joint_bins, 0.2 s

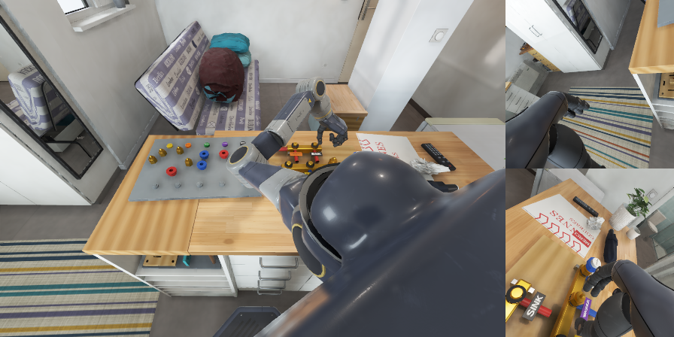R joints 21 66 61 72 -87 -86 54, 287 -661 1070, 0 0 -100, -76 -65 0, 39, tips 15 20 124, 24 74 125, 6 74 125, -10 41 66, -21 39 60. L joints 89 54 -77 120 50 -81 18, 422 329 1065, 0 0 -100, -100 0 0, 96, tips 15 12 123, 21 -106 124, 4 -106 125, -13 -107 122, -28 -104 102. Torso joints 690. Base. Head -45 48. Camera 88 -56 1549, 47 -47 -74, -71 -71 0

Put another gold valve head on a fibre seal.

112 130 124 128 132 129 118 108 128 128 128 128 128 128 128 128 128 128 128 128 128 128 128 128 128 128 128 128 128 128 255 128 128 128 128 128 128 128 128 128 128 128 128 128 128 128 128 128 128 128 128 128
